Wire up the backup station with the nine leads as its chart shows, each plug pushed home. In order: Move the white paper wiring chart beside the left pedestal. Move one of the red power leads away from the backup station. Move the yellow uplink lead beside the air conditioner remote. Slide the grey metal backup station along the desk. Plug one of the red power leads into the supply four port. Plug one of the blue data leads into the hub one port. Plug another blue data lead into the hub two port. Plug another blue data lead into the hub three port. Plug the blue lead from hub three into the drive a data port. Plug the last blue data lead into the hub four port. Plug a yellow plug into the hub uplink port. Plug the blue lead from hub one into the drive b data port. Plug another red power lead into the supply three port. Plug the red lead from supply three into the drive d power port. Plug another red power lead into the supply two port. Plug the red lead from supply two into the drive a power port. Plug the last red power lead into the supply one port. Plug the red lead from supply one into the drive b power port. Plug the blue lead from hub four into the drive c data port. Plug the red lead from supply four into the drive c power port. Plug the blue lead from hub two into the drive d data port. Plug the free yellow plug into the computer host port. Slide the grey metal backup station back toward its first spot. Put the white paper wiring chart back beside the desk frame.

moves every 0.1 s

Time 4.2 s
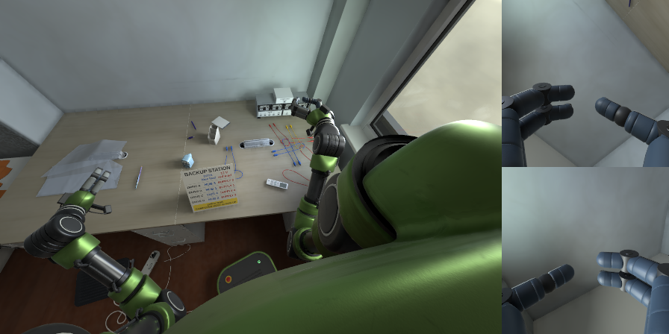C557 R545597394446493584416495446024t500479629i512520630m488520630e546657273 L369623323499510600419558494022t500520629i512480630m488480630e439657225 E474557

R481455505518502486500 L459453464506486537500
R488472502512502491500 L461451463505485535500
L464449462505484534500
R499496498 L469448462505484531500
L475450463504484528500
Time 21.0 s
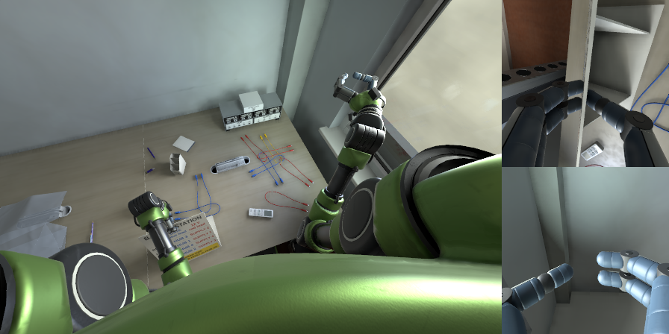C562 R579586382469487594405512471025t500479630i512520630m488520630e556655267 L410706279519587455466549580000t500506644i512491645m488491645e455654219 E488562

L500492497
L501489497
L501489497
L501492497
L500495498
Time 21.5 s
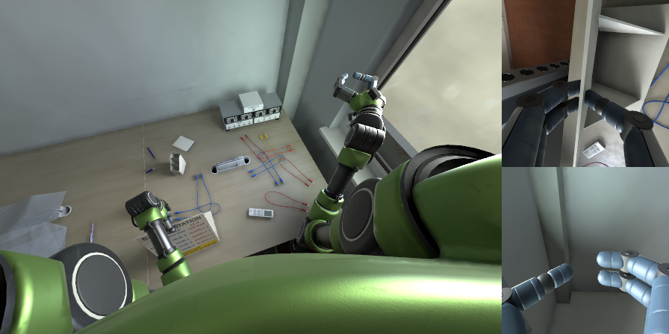C562 R579586382469487594405512471025t500479630i512520630m488520630e556655267 L411702278519587455466549580000t500505643i512491645m488491646e455654219 E488562

hold
hold
Lt500482490i500516492m500517492
hold
L499497496
L498495493
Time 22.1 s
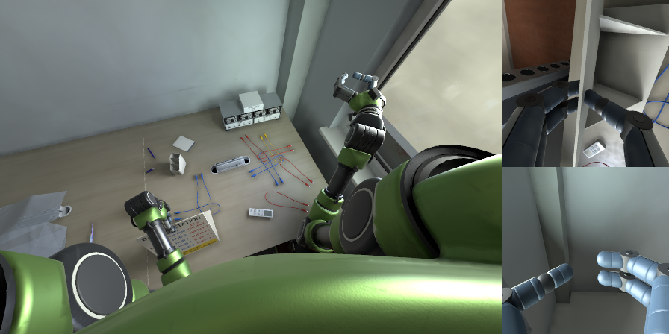C562 R579586382469487594405512471025t500479630i512520630m488520630e556655267 L410701277519587455466549580000t500505643i512491645m488491646e455654219 E488562

L497493489
L496491487
L493490485
L489490484
L481491482
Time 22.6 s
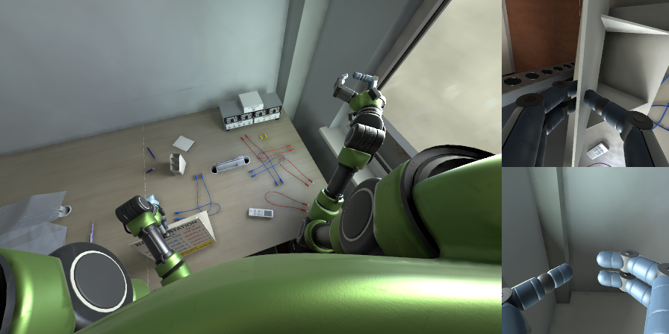C562 R579586382469487594405512471025t500479630i512520630m488520630e556655267 L408698272519587455466549580000t500505643i512491645m488491646e458653218 E488562

L473493482
L464496481
L458498481
L455499480
L453499481
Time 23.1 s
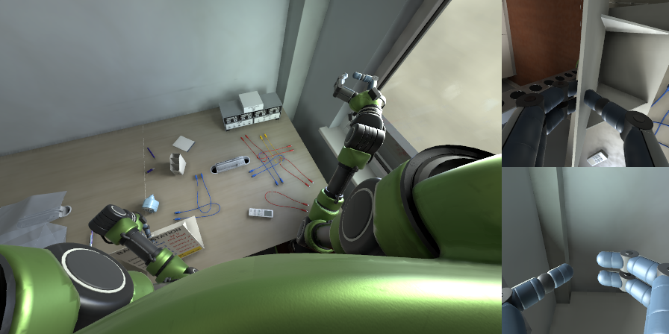C562 R579586382469487594405512471025t500479630i512520630m488520630e556655267 L390696263520587455466549580000t500505643i512491645m488491646e456655226 E488562

L453499481
L452499480
L453499480
L453499481
L453499481t500483491i500517492m500518491
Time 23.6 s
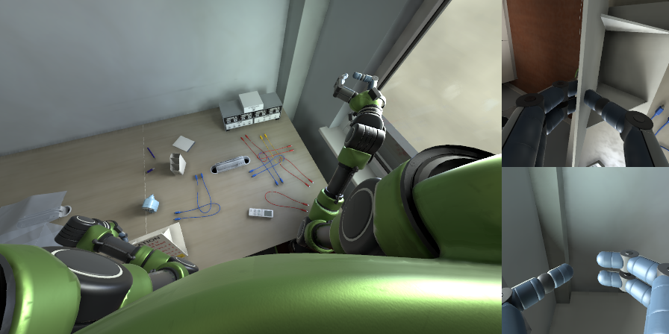C562 R579586382469487594405512471025t500479630i512520630m488520630e556655267 L371696255520587455466549580000t500505643i512491645m488491646e444656234 E488562

L453498481
L453498481
L454498481
L456499481
L459499482
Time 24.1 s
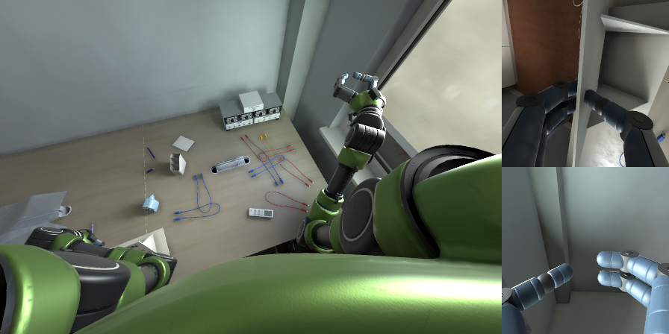C562 R579586382469487594405512471025t500479630i512520630m488520630e556655267 L348696246520587455466549580000t500505643i512491646m488491646e427654238 E488562

L464498484
L468498487
L474498489
L479498491
L488498494
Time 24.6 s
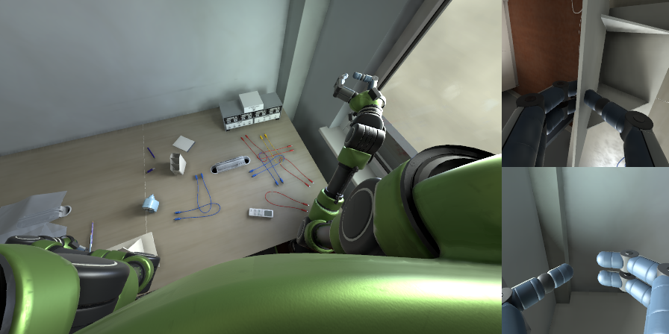C562 R579586382469487594405512471025t500479630i512520630m488520630e556655267 L335696241519587455466549580000t500505643i512491646m488491646e415651239 E488562

L495499497500500500500
hold
L501498499
hold
hold
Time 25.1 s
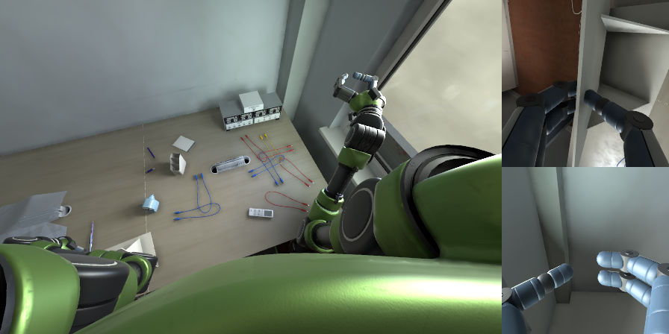C562 R579586382469487594405512471025t500479630i512520630m488520630e556655267 L334696240519587455466549580000t500505643i512491646m488491646e414650239 E488562

hold
L502499499
hold
hold
hold
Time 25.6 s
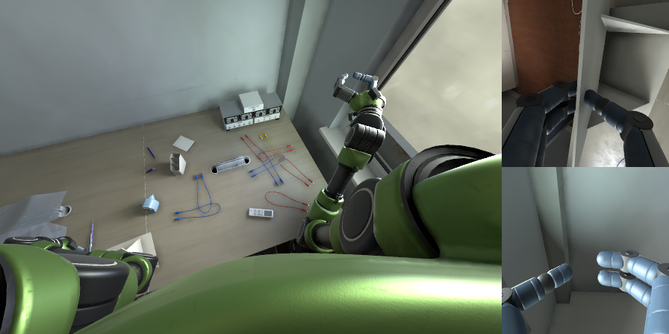C562 R579586382469487594405512471025t500479630i512520630m488520630e556655267 L334696240519587455466549580000t500505643i512491646m488491646e414650238 E488562

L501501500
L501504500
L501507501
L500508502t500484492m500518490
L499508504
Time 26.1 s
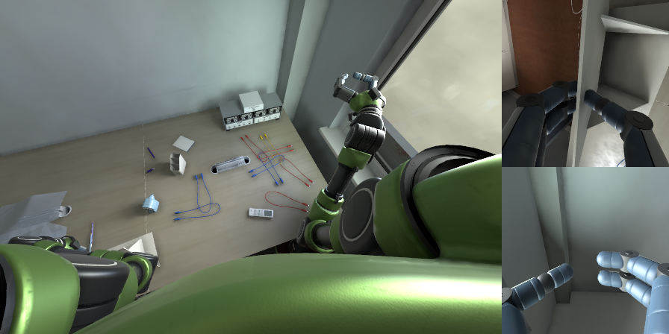C562 R579586382469487594405512471025t500479630i512520630m488520630e556655267 L334699241520587455466549580000t500506644i512491646m488492646e414650239 E488562

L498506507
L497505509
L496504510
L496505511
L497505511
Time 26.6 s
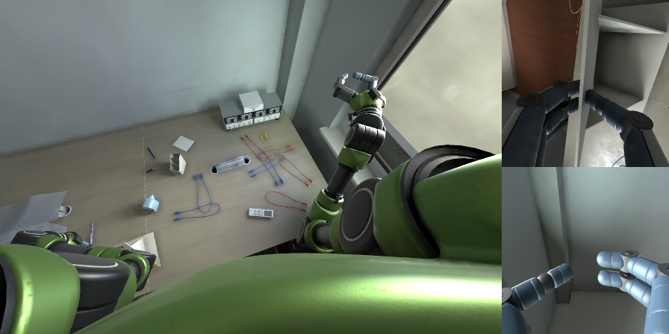C562 R579586382469487594405512471025t500479630i512520630m488520630e556655266 L332702246520587454466550580000t500506644i512492646m488492645e412649240 E488562

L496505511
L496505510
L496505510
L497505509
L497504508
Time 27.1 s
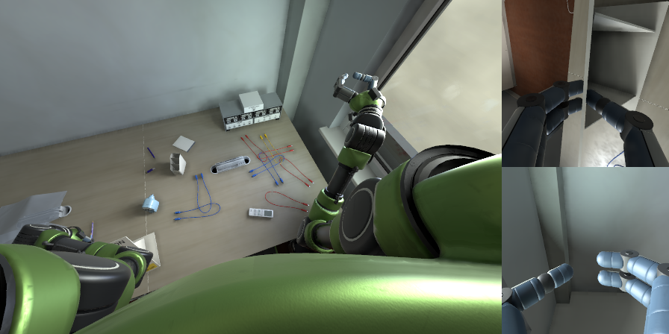C562 R579586382469487594405512471025t500479630i512520630m488520630e556655266 L330705250520587454466550580000t500507644i512492645m488493644e409648242 E488562

L498503506t500482490m500516492
L499502504
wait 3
Lt500486493i500512494m500512495
Lt500495498i500504498m500504498
Lt500501500i500499500m500499500
Lt500502500i500498500m500498500
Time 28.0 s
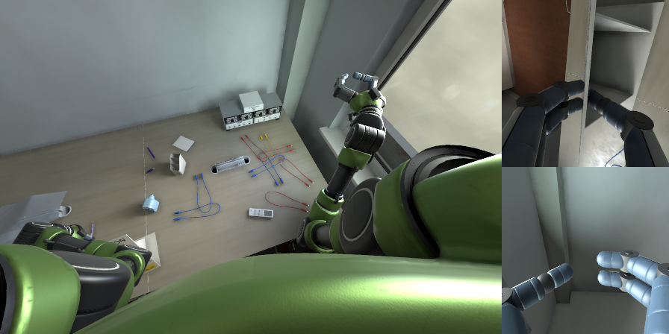C562 R579586382469487594405512471025t500479630i512520630m488520630e556655266 L329706252519587455466549580000t500508645i512491646m488491645e408648243 E488562

Lt500503500i500497500m500497500
Lt500504500i500496500m500496500
Lt500515500i500488501m500487501
Lt500526500i500480501m500478502
Lt500529500i500476501m500474502
Lt500527500i500472500m500471501
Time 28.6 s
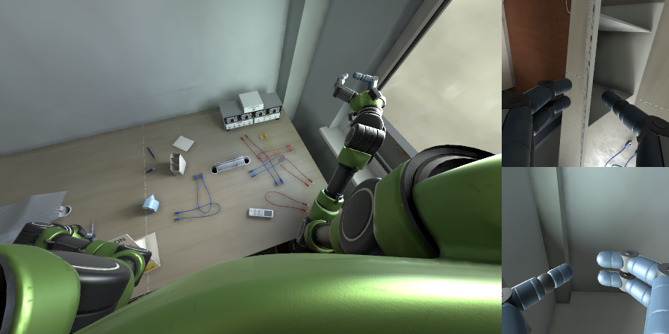C562 R579586382469487594405512471025t500479630i512520630m488520630e556655267 L329706252519587455466549580044t500533645i512472647m488471647e408648243 E488562

L501499499t500525500i500471500m500470500
Lt500525500i500470500m500474500
Lt500526500i500475500m500473499
Lt500516500i500485500
Lt500509500i500489499m500489499
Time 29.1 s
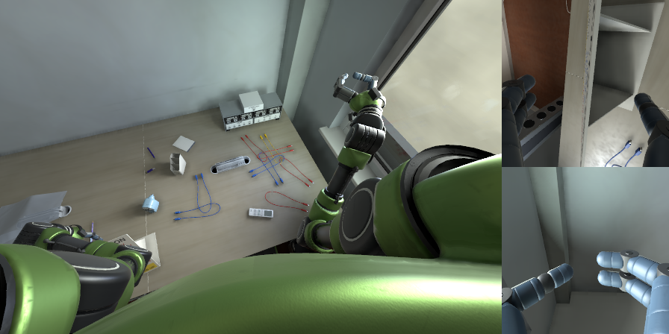C562 R579586382469487594405512471025t500479630i512520630m488520630e556655267 L329706252519587455466549580124t500571646i512432647m488429647e408648243 E488562

Lt500504499
hold
L501498499t500501500
L501497500
L501496500
L500495501
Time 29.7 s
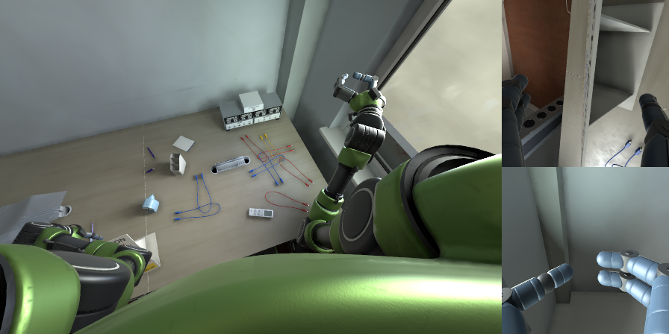C562 R579586382469487594405512471025t500479630i512520630m488520630e556655267 L329705252519587455466549580126t500575646i512426647m488426647e408648243 E488562

L499491503
L498485506
L497478510
L495472513
L495469515499501501500
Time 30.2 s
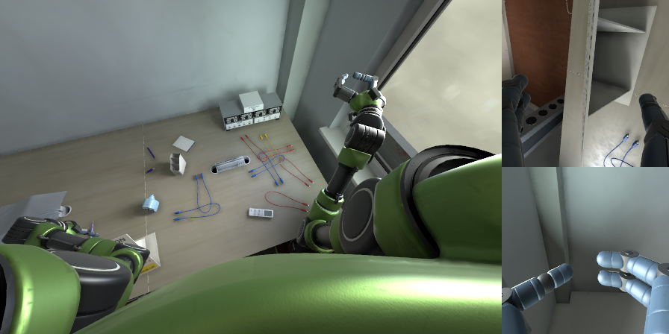C562 R579586382469487594405512471025t500479630i512520630m488520630e556655267 L328698256519587455466549580126t500575646i512426647m488426647e406647244 E488562

L497470515497504502500
L501474515493509504500
L505478514488515507500
L509481512483522510500
L511482510480527512500
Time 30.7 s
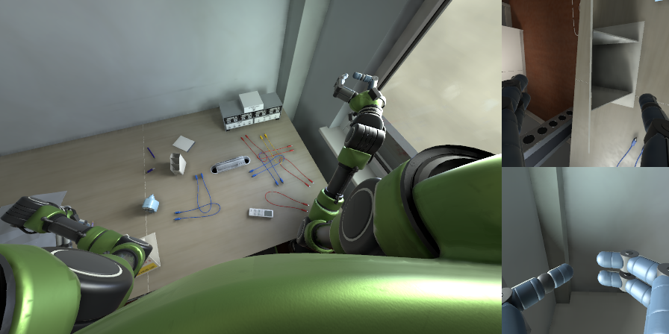C562 R579586382469487594405512471025t500479630i512520630m488520630e557655266 L328687262503581441475558578126t500575646i512426647m488426647e409647249 E488562

L511480509478531513500
L509477509478532513500
L507472508478533513500
L506469508479533512500
L505466509479533512500
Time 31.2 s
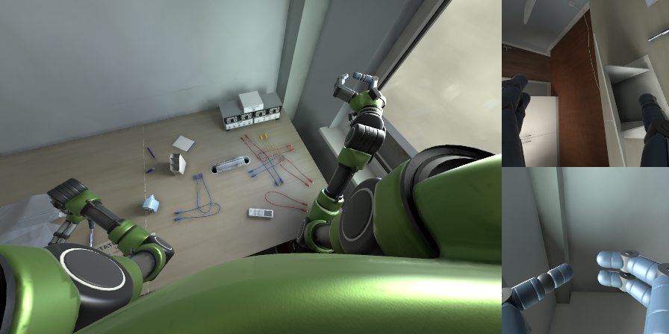C562 R579586381469487594405512471025t500479630i512520630m488520630e556655266 L329675266455554429498579561126t500575646i512426647m488426647e424652248 E488562

L504464510479533512500
L503462512479534511500
L503461513479534511500
L503460515478534510500
L504460517478534510500
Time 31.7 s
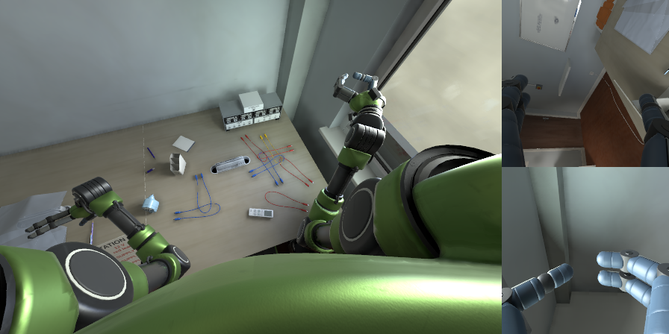C562 R579586381469487594405512471025t500479630i512520630m488520630e556655266 L330657273415522452508595530126t500575646i512426647m488426647e437655240 E488562

L505460519478533510500
L506461521477533511500
L508461523477533511500
L511462525476533511500
L514462526476532512500
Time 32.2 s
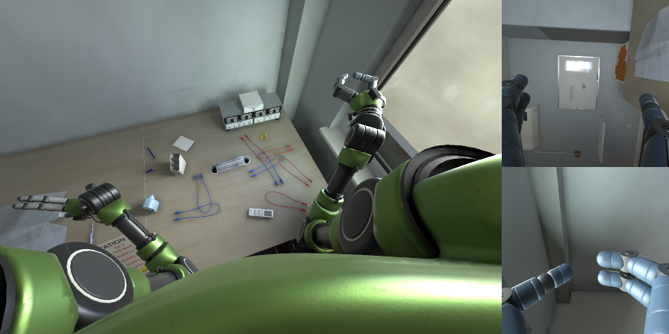C562 R579586382469487594405512471025t500479630i512520630m488520630e556655267 L332639284400498498498600492126t500575646i512426647m488426647e446656232 E488562

L516463527476532513500
L518464529477531515500
L520465529476530516500
L522465530476529518500
L524465530477529519500
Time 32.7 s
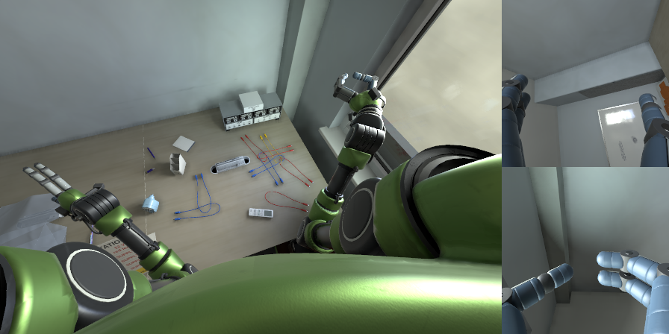C562 R579586382469487594405512471025t500479630i512520630m488520630e556655267 L341622299413486548466587464126t500575646i512426647m488426647e452655228 E488562

L525466531477528521500
L526466531478527523500
L527466531479525526500
L528465531480524528500
L528464531482522530500
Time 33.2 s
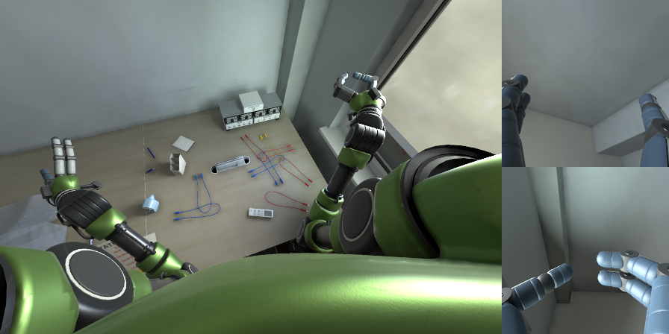C562 R579586382469487594405512471025t500479630i512520630m488520630e556655267 L353607315447484583424552461126t500575646i512426647m488426647e450655229 E488562

L527463531484521531500
L526463531486519532500
L524464531489517532500
L521467528492514529500
L517472524495511524500
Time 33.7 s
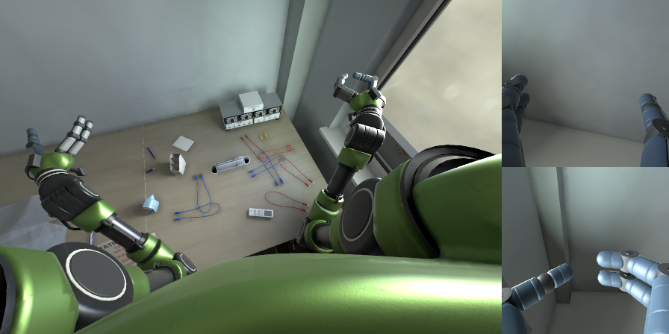C562 R579586382469487594405512471025t500479630i512520630m488520630e556655267 L365590330480486597402502481126t500575646i512426647m488426647e441656237 E488562

L511481514497507515500
hold
hold
hold
hold
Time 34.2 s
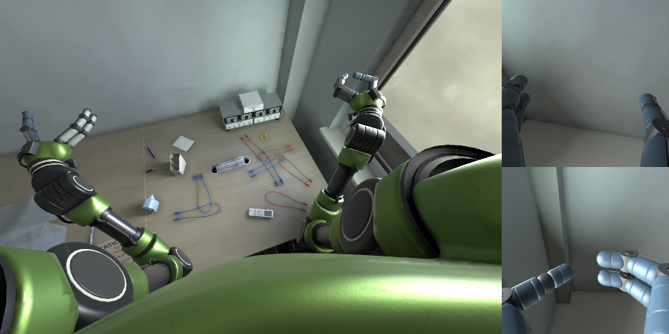C562 R579586381469487594405512471025t500479630i512520630m488520630e556655266 L368586334488487598402489487126t500575646i512426647m488426647e438655240 E488562

hold
hold
L499500499
L499500499
hold
hold
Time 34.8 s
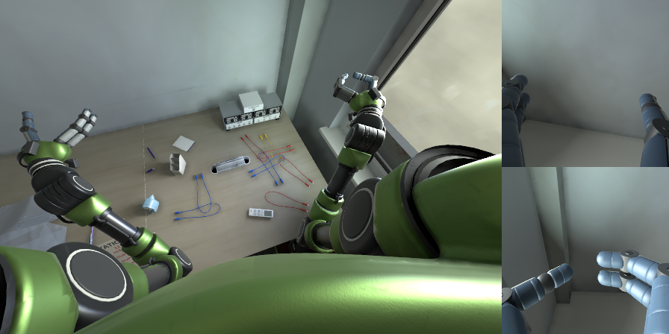C562 R579586382469487594405512471025t500479630i512520630m488520630e556655266 L368586334488486598402489487126t500575646i512426647m488426647e438655240 E488562

R509508495495504499500
R519519492489508499500
R528530489484512499500
R532537488481513498500
R535543488478515498500
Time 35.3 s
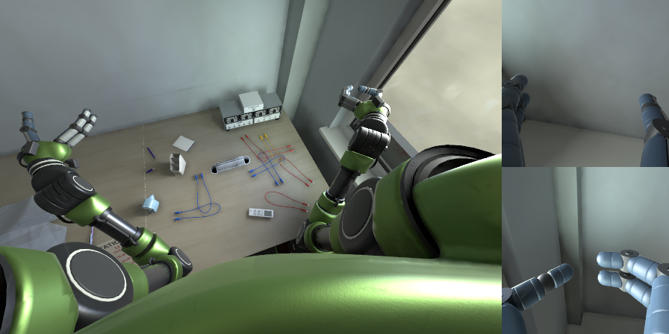C562 R588596379481503598402509481025t500479630i512520630m488520630e556655264 L368586334488486598402489487126t500575646i512426647m488426647e438655240 E488562

R537547487476515498500
R536550487475515499500
R535552486474514499500
R534552485474514498500
R533552484474513498500
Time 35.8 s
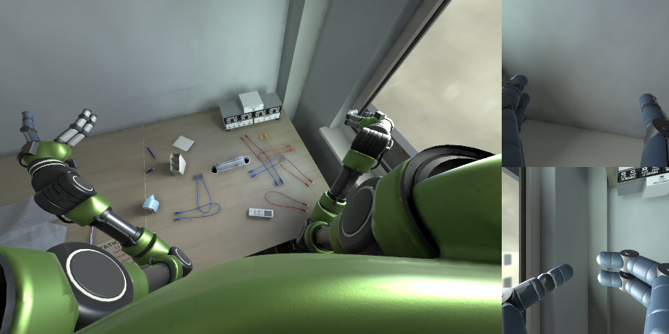C562 R604619373503541591400508500025t500479630i512520630m488520630e556655265 L368586334488487598402489487126t500575646i512426647m488426647e438655240 E488562

R532552482474513498500
R532552482474512498500
R531549481474511498500
R529545481476510498500
R526538482480509498500
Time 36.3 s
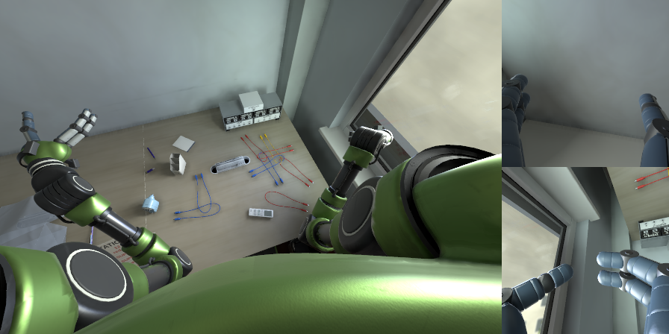C562 R620645364521574564402515514025t500479630i512520630m488520630e558655268 L368586334488487598402489487126t500575646i512426647m488426647e438655240 E488562

R522531484484507497500
R514519489490504498500
R506508494495502499500
R502501498
hold
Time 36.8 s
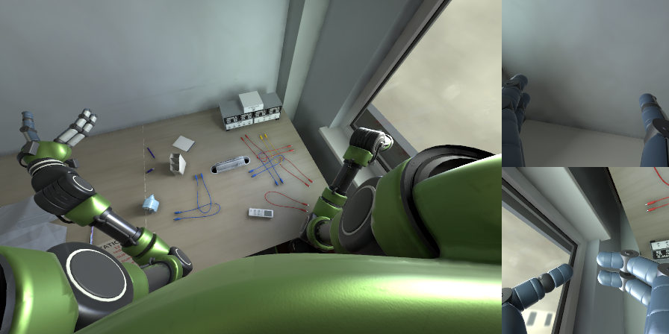C562 R625652361526581553403520517025t500479630i512520630m488520630e559655269 L368586334488486598402489487126t500575646i512426647m488426647e438655240 E488562

hold
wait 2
B500500503
B501500510
B502500521
B503501533
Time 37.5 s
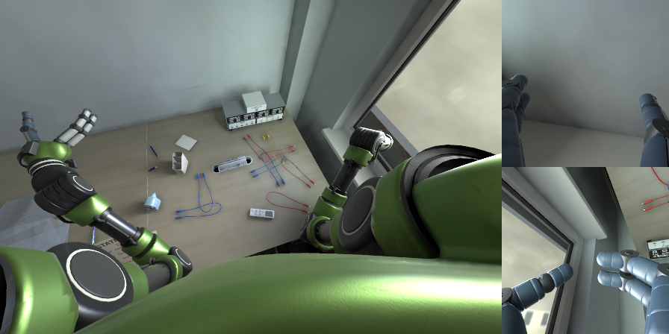C562 R625652361525581553403519517025t500479630i512520630m488520630e558655270 L368586334488486598402489487126t500575646i512426647m488426647e438655240 E488562

B504501544
R498499499 B505501553
B505501560
B506502567
B506502572
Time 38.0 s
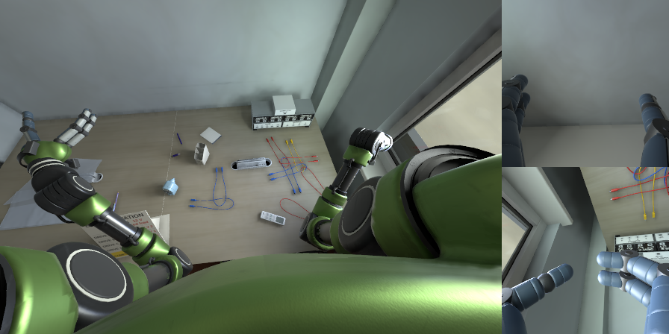C562 R625652361526581553403520517025t500479630i512520630m488520630e557655271 L368586334488487598402489487126t500575646i512426647m488426647e437655238 E488562

B506502575
B506502577
B507502577
B507502575
B506502571
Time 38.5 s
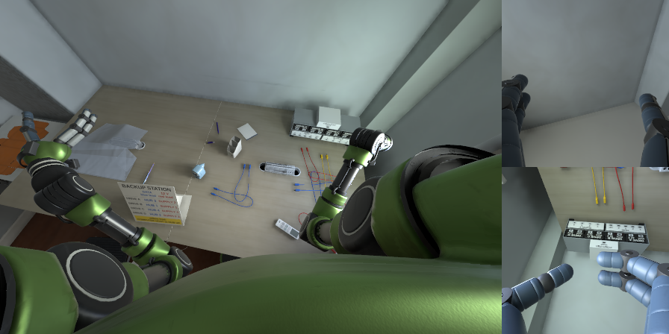C562 R625652361526581553403520517025t500479630i512520630m488520630e559655269 L368586334488487598402489487126t500575646i512426647m488426647e438655240 E488562

B505501565
B505501558
B504501550
B503501540
B503501530
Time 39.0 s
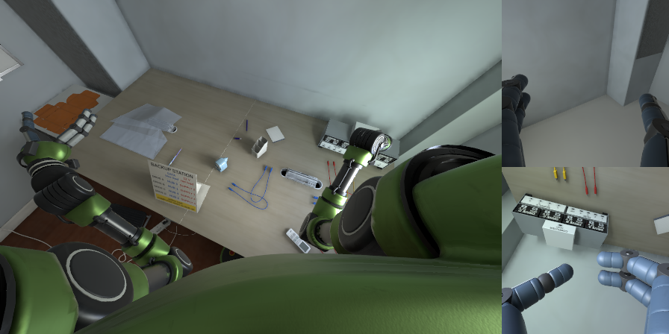C562 R625652361526581553403520517025t500479630i512520630m488520630e559655269 L368586334488487598402489487126t500575646i512426647m488426647e438655240 E488562

B502501519
hold
hold
hold
hold
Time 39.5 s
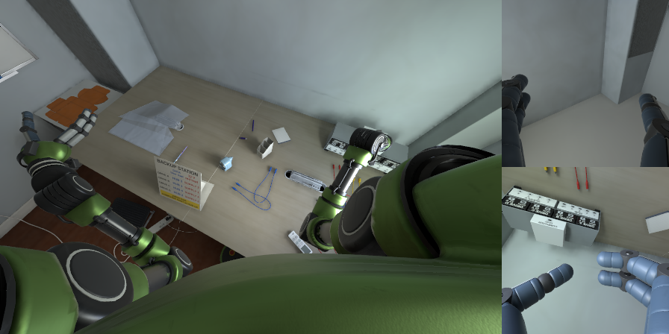C562 R625652361526581553403520517025t500479630i512520630m488520630e559655269 L368586334488486598402489487126t500575646i512426647m488426647e438655240 E488562

hold
hold
hold
R500500499 L500501499
R500503498e500504500 L500503498e500504500
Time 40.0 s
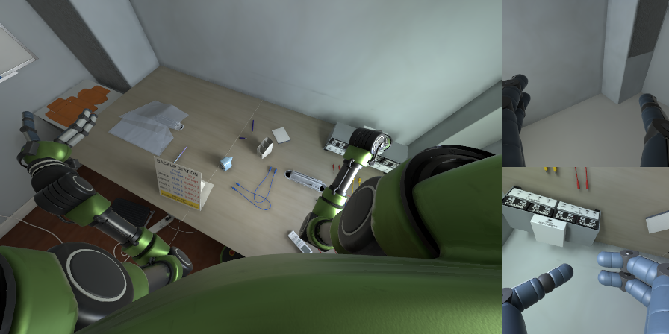C562 R625652361526581553403520517025t500479630i512520630m488520630e559655269 L368586334488487598402489487126t500575646i512426647m488426647e438655240 E488562

R500508498e500509500 L500508498e500509500
R500513498e500514501 L500513498e499514501
R500518499e500519501 L500517499e499519501
R500522499e500522500 L500522499e500522500
R500527499e499524499 L500527499e502524498
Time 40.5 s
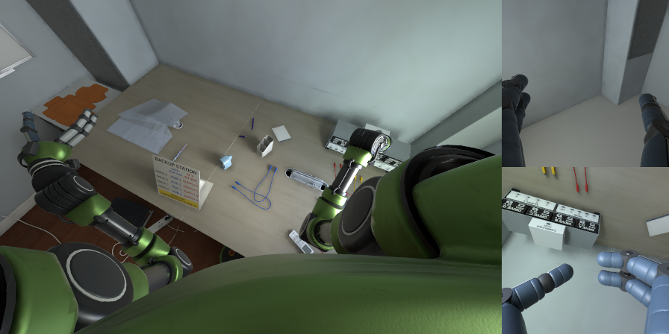C562 R625652361526581553403520517025t500479630i512520630m488520630e559655269 L368586334488486598402489487126t500575646i512426647m488426647e438655240 E488562

R500529499e499525498 L500530498e504525497
R500529499e499525498 L500528498e503525498
R500526499e500525499 L500526498e501525499
R500524499e500525500 L500524499e500525500
R500523499e500525501 L500524499e500525500
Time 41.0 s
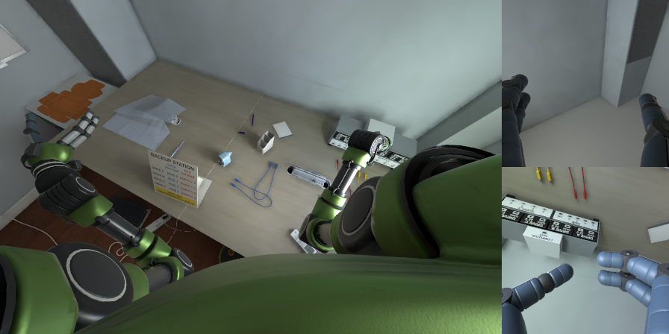C562 R625654361526581553403520517025t500479630i512520630m488520630e558655268 L368588334488486598402489487126t500575646i512426647m488426647e439655239 E488562

R500522499e501525501 L500523499e499525501
R500523499e500525501 L500524499e499525501
R500525499e500525500 L500525498e500525500
R500524499e500525500 L500524498e500525500
R500523499e500525501 L500523498e499525501
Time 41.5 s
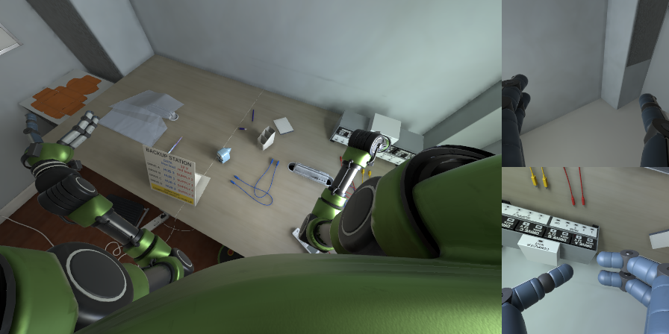C562 R625654361526581553403520517025t500479630i512520630m488520630e558655268 L368588334488486598402489487126t500575646i512426647m488426647e439655239 E488562

R500524499e500525501 L500524499e499525501
R500526499e500525500 L500525499e500525500
R500525499e500525500 L500525499e500525500
R500524498e500525500 L500525499e500525500
R500523498e500525501 L500524498e499525501
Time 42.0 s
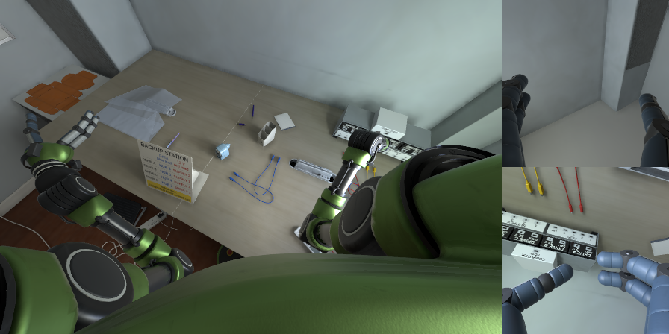C562 R625654361526581553403520517025t500479630i512520630m488520630e558655268 L368588334488486598402489487126t500575646i512426647m488426647e439655239 E488562

R500524499e500525501 L500524498e499525501
R500524499e500525501 L500524498e499525501
R500524499e500525501 L500524499e499525501
R500525499e500525500 L500525499e500525500
R500524499e500525501 L500524499e499525501
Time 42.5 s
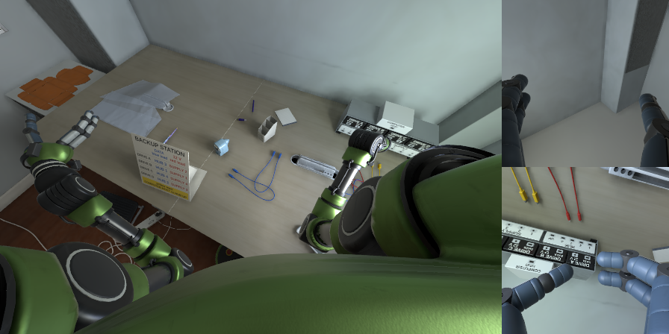C562 R625654361526581553403520517025t500479630i512520630m488520630e558655269 L368588334488486598402489487126t500575646i512426647m488426647e439655239 E488562

R500525499e500525500 L500525499e500525500
R500524499e500525501 L500524499e499525501
R500524499e500525501 L500524499e500525500
R500524499e500525501 L500524499e500525500
R500522499e501525501 L500522499e499525501
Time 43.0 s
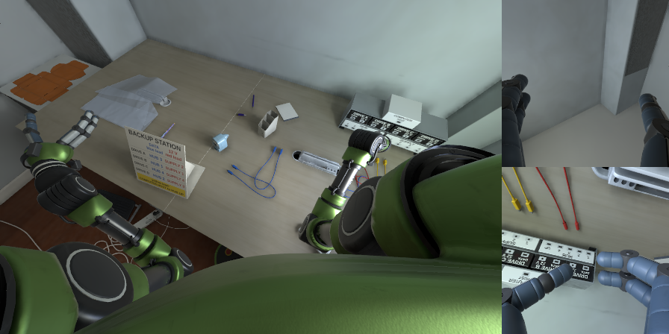C562 R625654361526581553403520517025t500479630i512520630m488520630e558655269 L368588334488486598402489487126t500575646i512426647m488426647e439655239 E488562

R500519499e502524503 L500518498e496524503
R500513499e502519503 L500513498e496519504
R500508499e501512502 L500508499e498512502
L500504499
hold
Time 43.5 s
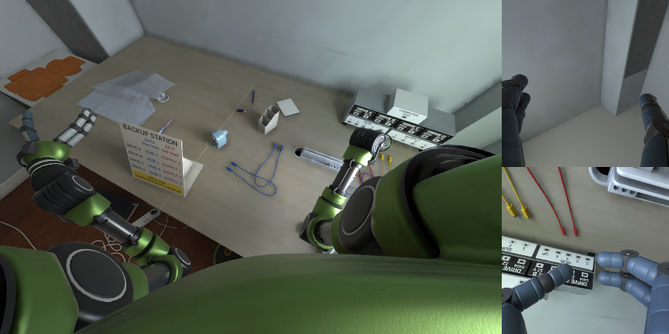C562 R625652361526581553403520517025t500479630i512520630m488520630e559655269 L368586334488486598402489487126t500575646i512426647m488426647e438655240 E488562

hold
hold
R509509508495500501500
R517518518490501502500
R526527528485501504500
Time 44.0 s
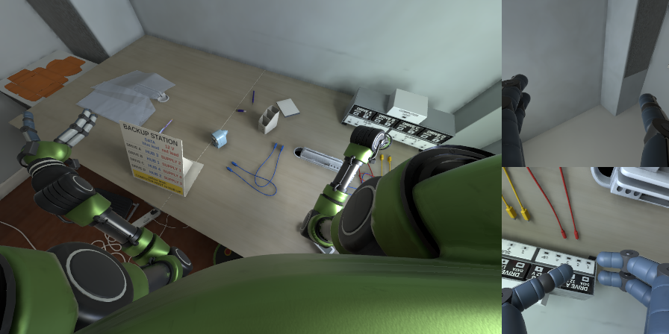C562 R628655364525584549403519516025t500479630i512520630m488520630e561654274 L368586334488486598402489487126t500575646i512426647m488426647e438655240 E488562

R530532533482502506500
R532534536480502508500
R531534538480502509500
R527533537482501510500
R524531536485501510500
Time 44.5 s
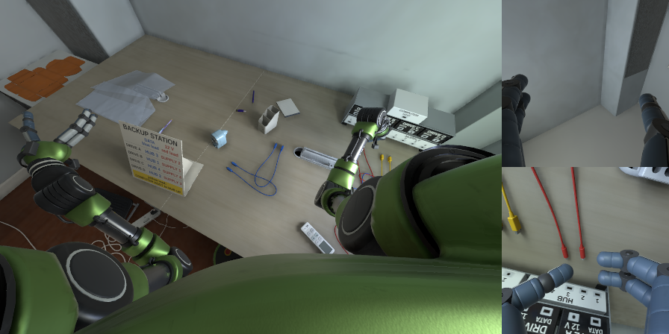C562 R640669378516596524402513514025t500479630i512520630m488520630e575643298 L368586334488487598402489487126t500575646i512426647m488426647e438655240 E488562

R520527533488501509500
R517523531492502508500
R512518527495502507500
R509513521498501506500
R505507513
